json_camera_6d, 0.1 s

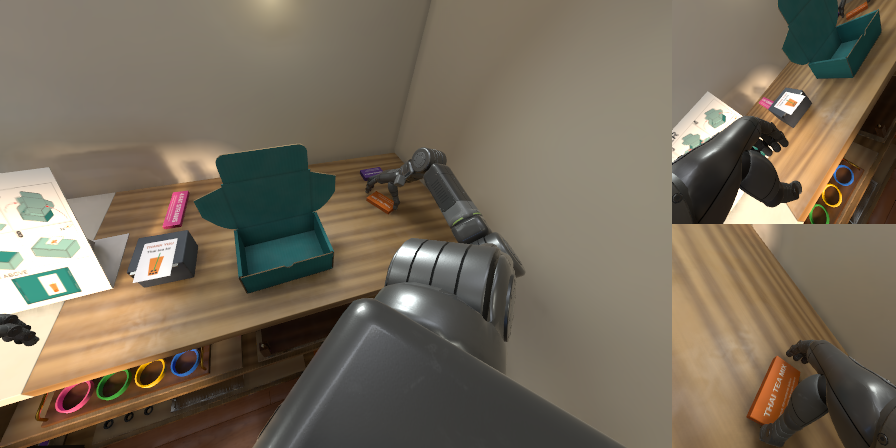R 163 -89 830, -4 68 73, -71 -54 46, 96, tips 15 -10 122, 21 110 121, 4 112 121, -13 114 117, -28 112 97. L -496 209 348, -2 57 82, -16 81 -57, 52, tips 15 -13 124, 21 -80 126, 4 -80 125, -12 -80 122, -27 -83 109. Base. Head -56 46. Camera 1370, 4 -68 -73
{"right": {"position": [0.163, -0.089, 0.830], "rotation": [-0.705, 0.501, -0.503, -0.708, -0.537, 0.458], "gripper": 0.096, "thumb": [0.015, -0.010, 0.122], "index": [0.021, 0.110, 0.121], "middle": [0.004, 0.112, 0.121], "ring": [-0.013, 0.114, 0.117], "little": [-0.028, 0.112, 0.097]}, "left": {"position": [-0.496, 0.209, 0.348], "rotation": [0.988, 0.142, -0.068, -0.155, 0.809, -0.567], "gripper": 0.052, "thumb": [0.015, -0.013, 0.124], "index": [0.021, -0.080, 0.126], "middle": [0.004, -0.080, 0.125], "ring": [-0.012, -0.080, 0.122], "little": [-0.027, -0.083, 0.109]}, "base": [0.000, 0.000, 0.000], "head": [-0.971, 0.796]}

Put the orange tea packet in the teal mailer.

{"right": {"position": [0.163, -0.080, 0.839], "rotation": [-0.703, 0.504, -0.501, -0.710, -0.537, 0.456], "gripper": 0.096, "thumb": [0.015, -0.021, 0.119], "index": [0.021, 0.114, 0.120], "middle": [0.004, 0.114, 0.121], "ring": [-0.013, 0.115, 0.117], "little": [-0.028, 0.112, 0.097]}, "left": {"position": [-0.496, 0.209, 0.348], "rotation": [0.988, 0.140, -0.070, -0.155, 0.810, -0.566], "gripper": 0.053, "thumb": [0.015, -0.013, 0.124], "index": [0.021, -0.080, 0.126], "middle": [0.004, -0.081, 0.126], "ring": [-0.012, -0.081, 0.122], "little": [-0.027, -0.083, 0.110]}, "base": [0.000, 0.000, 0.000], "head": [-0.970, 0.796]}
